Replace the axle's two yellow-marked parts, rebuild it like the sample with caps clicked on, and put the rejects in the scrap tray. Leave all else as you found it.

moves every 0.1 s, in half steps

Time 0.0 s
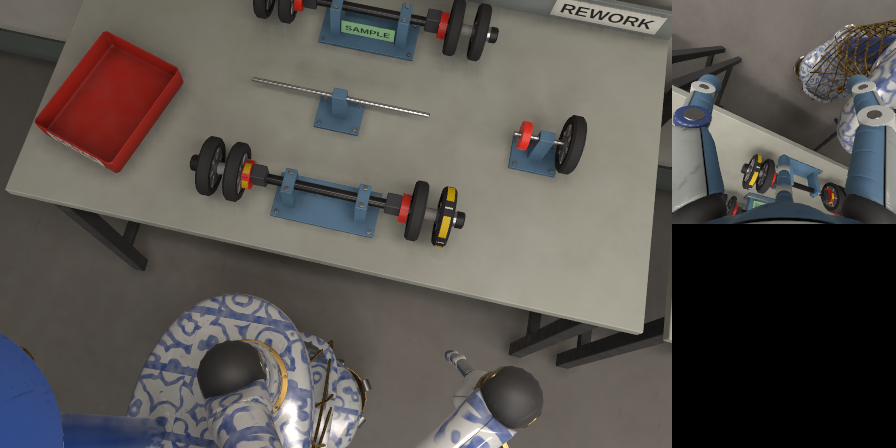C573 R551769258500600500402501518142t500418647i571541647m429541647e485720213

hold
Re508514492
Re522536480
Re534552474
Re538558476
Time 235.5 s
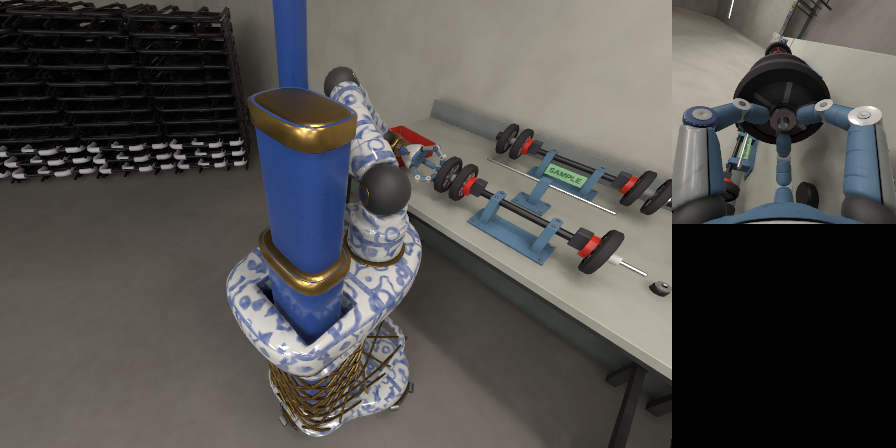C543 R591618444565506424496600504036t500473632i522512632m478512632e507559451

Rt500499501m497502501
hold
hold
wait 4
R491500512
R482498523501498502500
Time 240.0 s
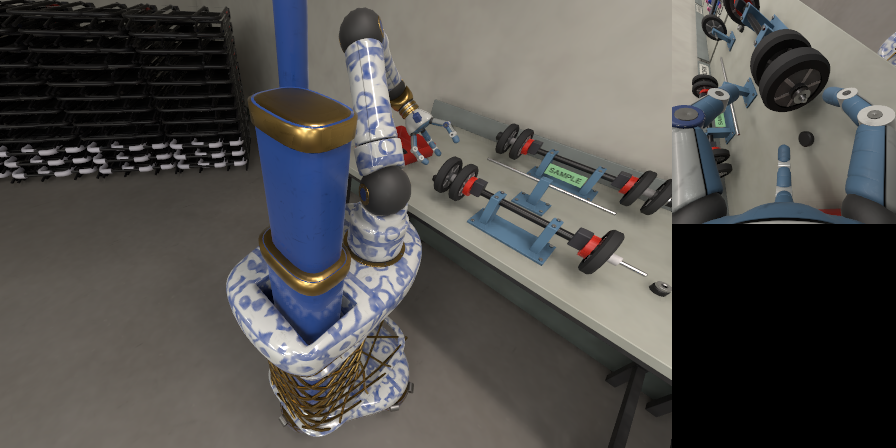C543 R588606455560557444451582530100t500438647i547527647m451529647e515527431

R508512507507484520500t500508500i490494500m510494500
R508512504507484520500t500508500i490494500m510494500
R508512504507484520500t500508500i490494500m510494500
R508512504508486521500t500508500i489494500m510494500
R508512504508486521500t500508500i489494500m511494500
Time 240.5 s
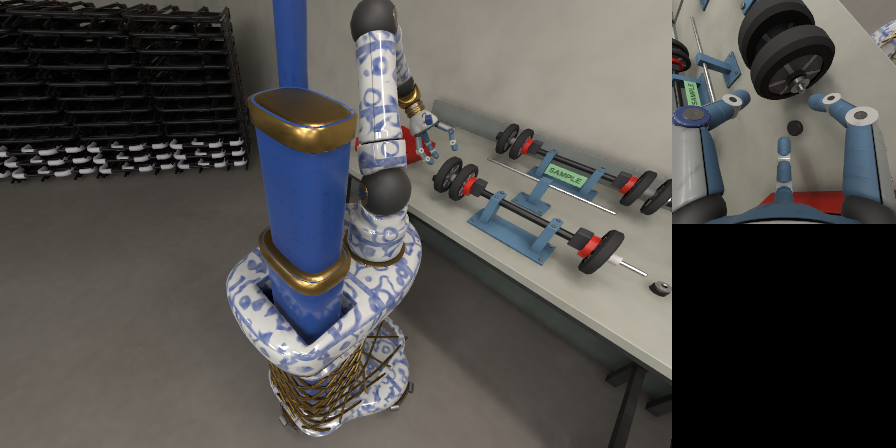C543 R590610457555571456433569527069t500451647i533519647m465520647e520521425

R509510506510484520500t500511500i495498500m510494500
R509510506509484518500t500512500i495497500m505497500
R508512504507484520500t500512500m504498500
R509512506507484520500t500505500i499499500
R509512506507486520500t500503499i494496498m507496498
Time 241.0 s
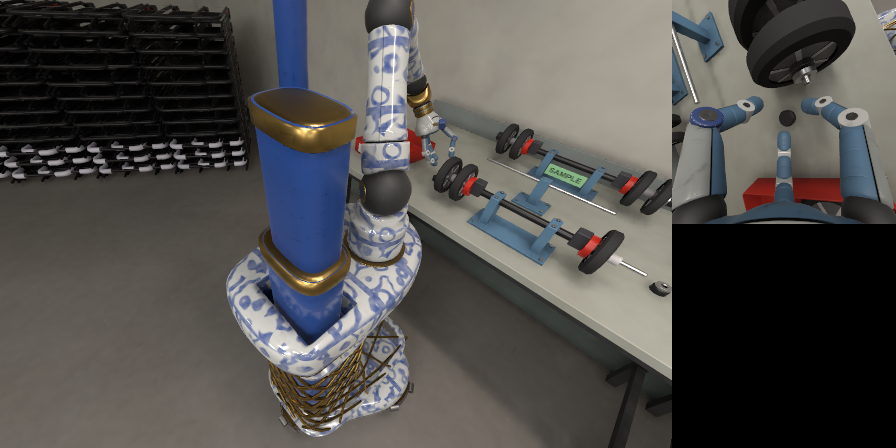C543 R592613459546583469418553520049t500465647i527515647m473516647e527517420

R509512506508484521500t500502500i499500500m501499500
R509512506508484521500i498499500m501499500
R509510506508484521500t500505499i496498499m504498499
R509510506507486520500t500503500i501501500m498501500
R509510506509486518500m498501500
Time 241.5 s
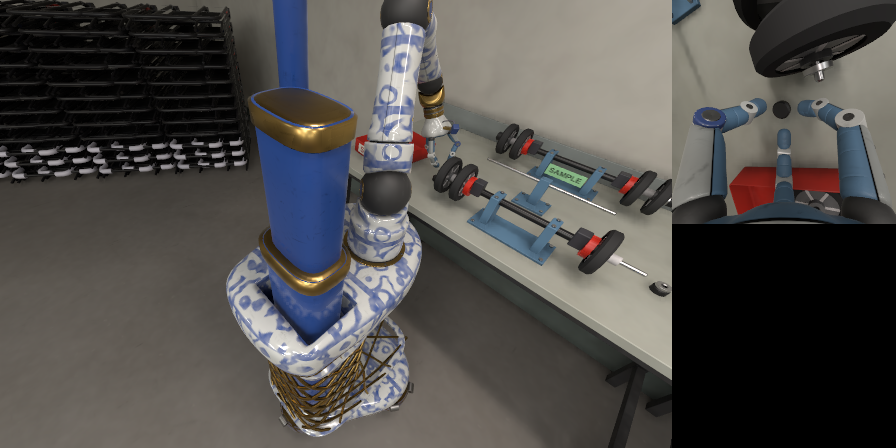C543 R594617460533592480407535510041t500469646i523514646m477514646e534515417

R510512507510484520500
R512512506508484521500
R510510507507484520500
R509512506507484520500
R509512506508484521500
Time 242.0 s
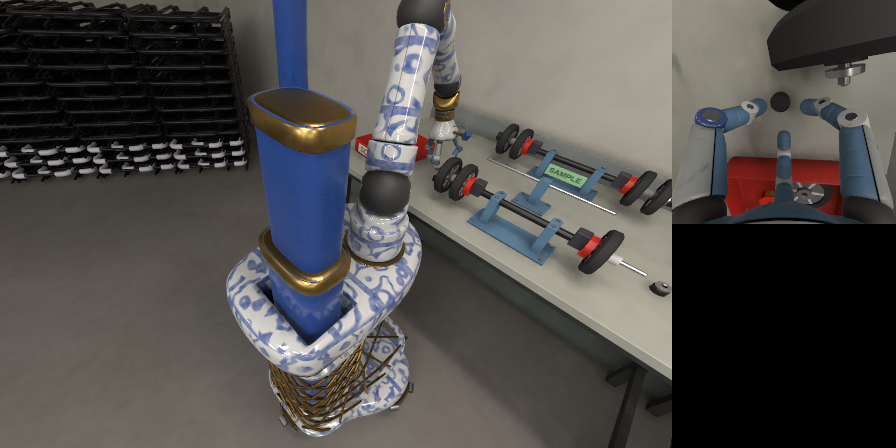C543 R596621463517598490401517498044t500469647i525515646m474515646e541515415

R512512506508486521500
R512512506507486520500
R509516506507484520500
R509518506509484518500
R507520502506488515500
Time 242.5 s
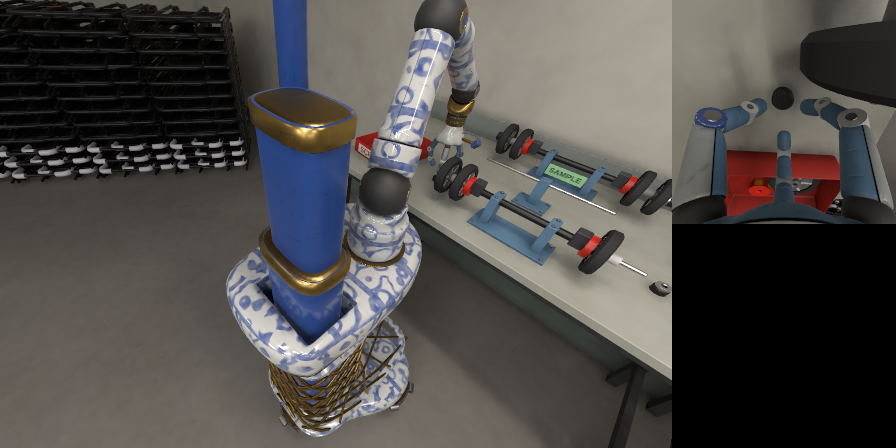C543 R598625464499600498401499484044t500469647i525515646m474515646e551517416

R504522502506492511500
R501514502
R500506500501500502500
R500500500
hold
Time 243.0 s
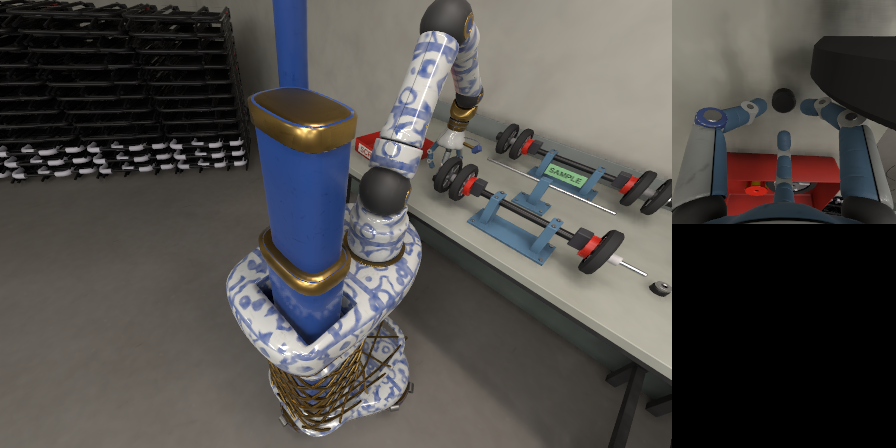C543 R598627465496600500402496482044t500469647i525515646m474515646e554519416

R500502500
R502514496
R502528493t500503500i499499500m502499500e504510515
R504532495t500505500i497498500m504498500
R502530499
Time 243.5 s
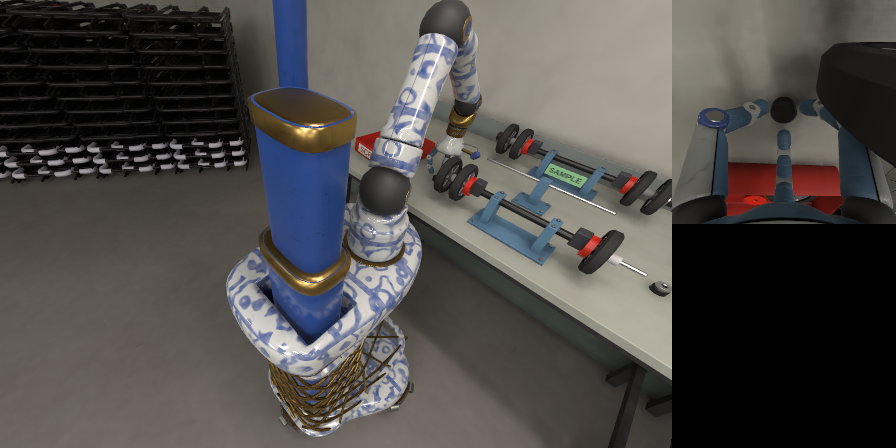C543 R599633464496600500402496482040t500473647i524514646m476514646e555520419

R502518499t500505500i497498500m504498500
R500506500t500505500i497498500m504498500
Rt500505500i497498500m504498500
Rt500505500i497498500m504497500
Rt500501500i499500500m501499500
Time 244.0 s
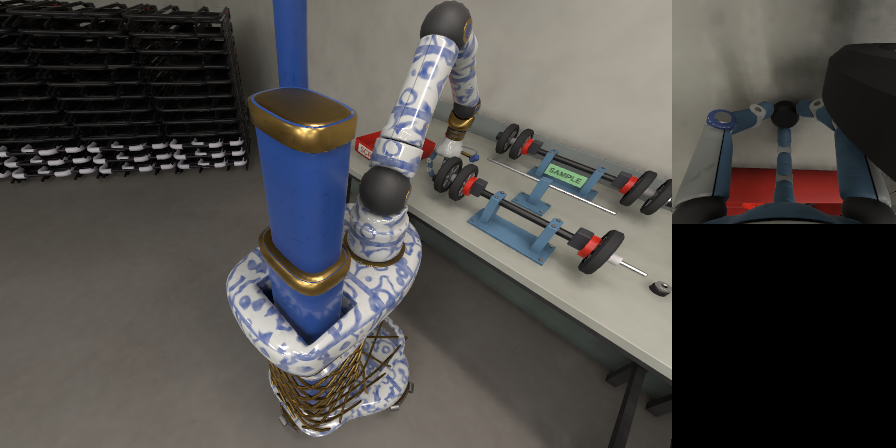C543 R599635464496600500402496482031t500478647i521512647m480512647e556521420

Rt500517491i478487488m522487487
Rt500533479i461477468m539477467
Rt500542467i453473450m547473448
R500498500t500540469i454474451m546473451
R499484498499500498500m545473452
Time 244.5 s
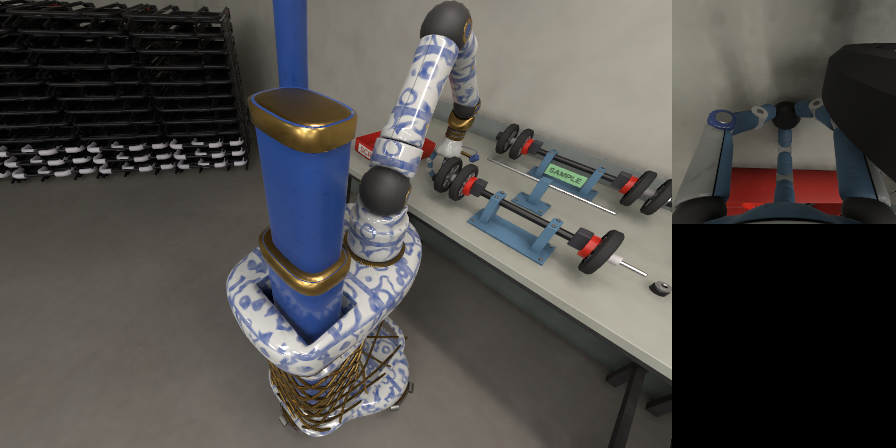C543 R599635464496600500402496482026t500482645i520511645m482512645e556521420

R499470498498502497500t500538471
R497470500496506491500
R496478498494510485500
R492484496490512477500
R488486494488514471500
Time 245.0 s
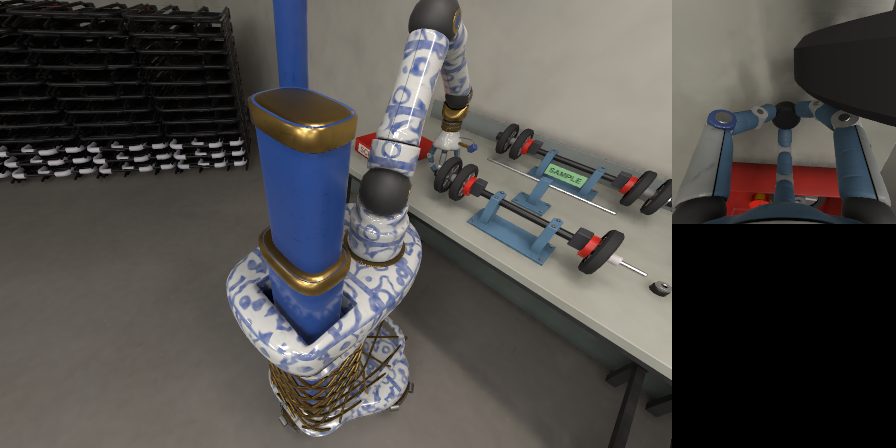C543 R598628463510599494401509490026t500482645i520511645m482512645e549518418

R485490494489516468500
R487492492489518468500
R487494492487518470500
R485494494486516468500i453475451
R485494494486516468500
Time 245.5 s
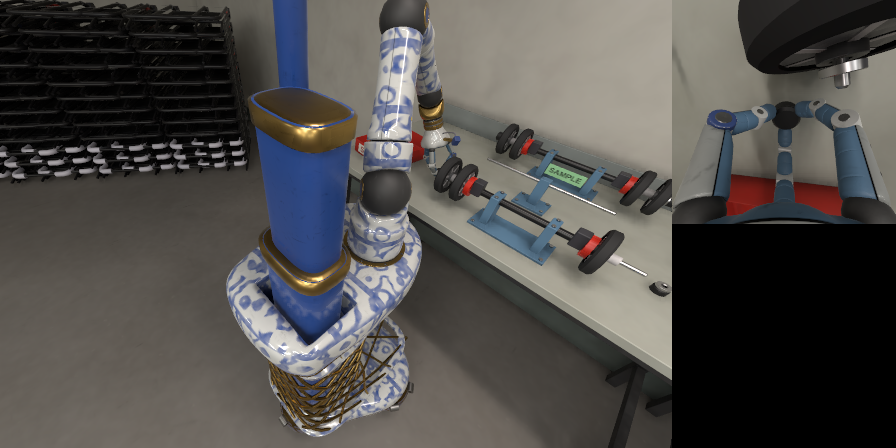C543 R595626461534592482406534501026t500482645i520511645m482512645e534518422

R485496494487518470500e441522532
R485496494489518468500
R485494494489516468500
R485494494487516470500
R486496495487518470500
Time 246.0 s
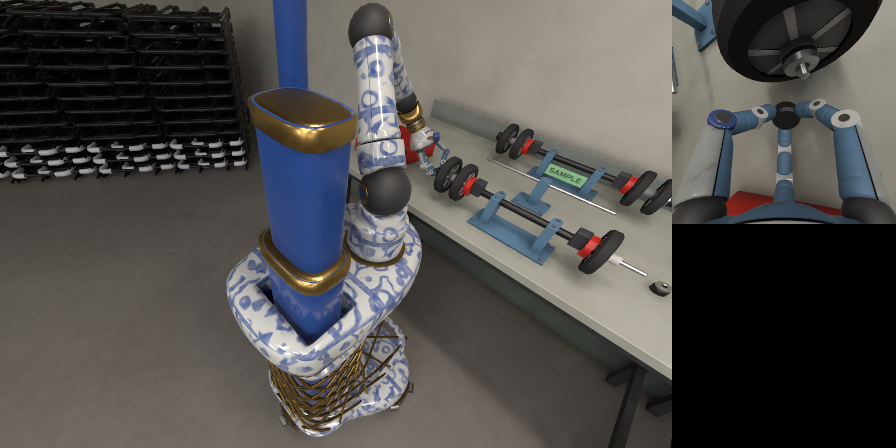C543 R592624459554577466421560510026t500482645i520511645m482511645e519524430

R486496495487518470500
R488496494488516467500
R486494495489516468500
R485494496487516470500
R486494495487516470500e461560534
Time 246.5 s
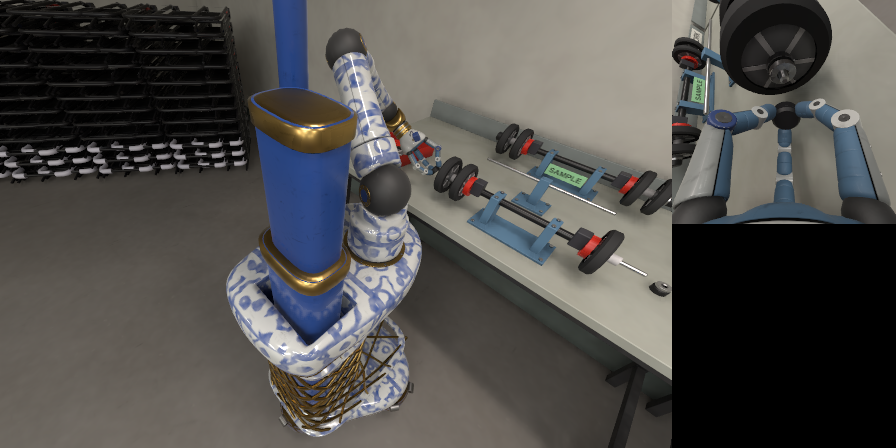C543 R588622457568552448447584513026t500482645i520511645m482511645e508537438

R488496494489518468500
R486496495489518468500
R489494496487516470500
R489494496487516470500t500537472i453475450
R490494493488516471500
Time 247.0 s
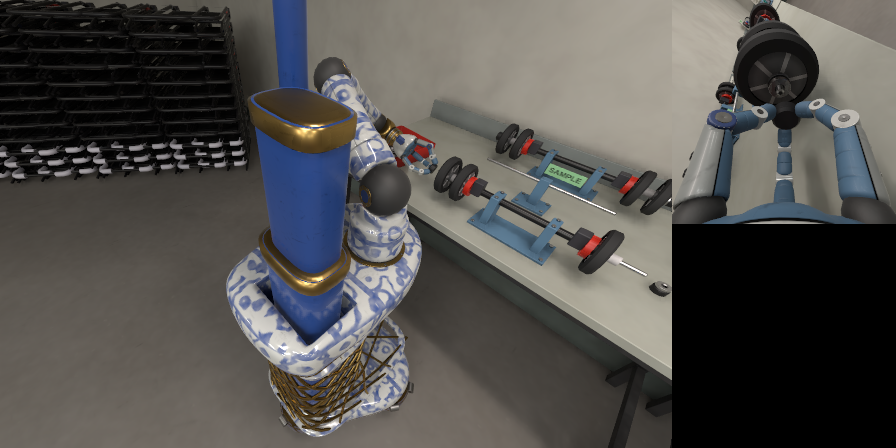C543 R585619455570525433475596510026t500482645i520512645m482511645e500553446

R493494490488516471500
R498494487490516473500
R504496485492512479500
R508498484495508486500
R507500490497504492500i453475451m546474451
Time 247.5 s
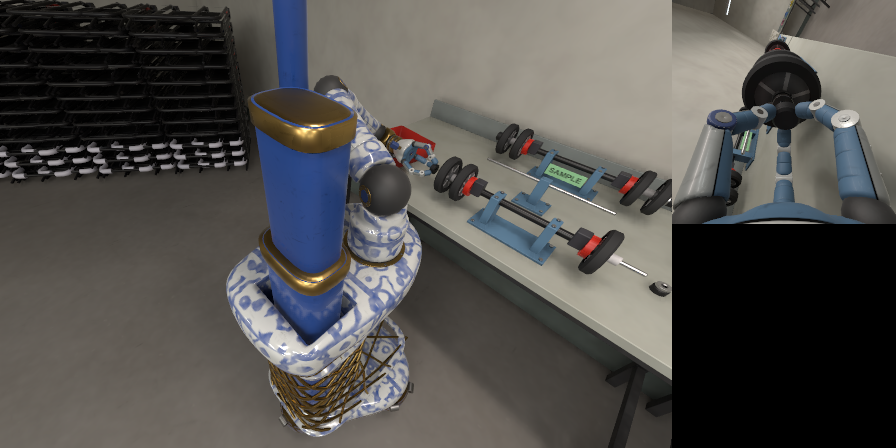C543 R585618451565507425495600505026t500482645i519512645m482511645e500565451

hold
hold
hold
R505496496499500498500
R507494492
R509496488
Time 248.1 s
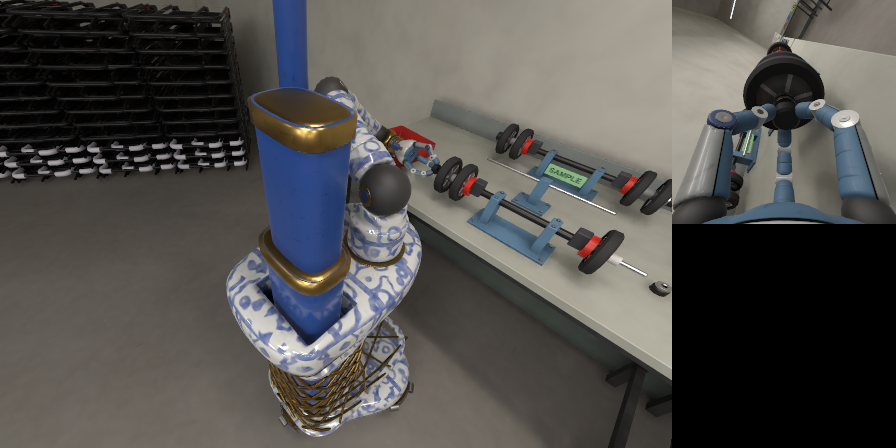C543 R586617450565505424497600504026t500482644i519512645m482511645e500565451

R509498488e494504499
Re496506501
hold
R502500499
hold
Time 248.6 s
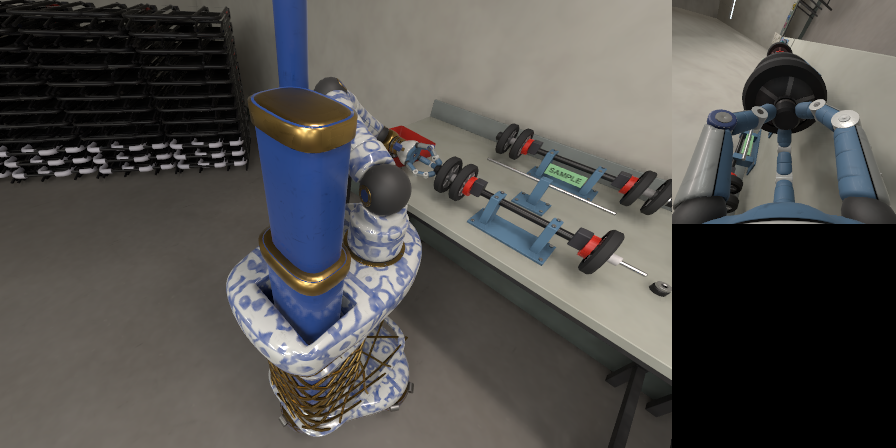C543 R588617449565505424497600504026t500482644i519512645m482511645e499566451

R500500497
R504498492
R510498487
R514500482t500536473i453475450m547475451
R519500478
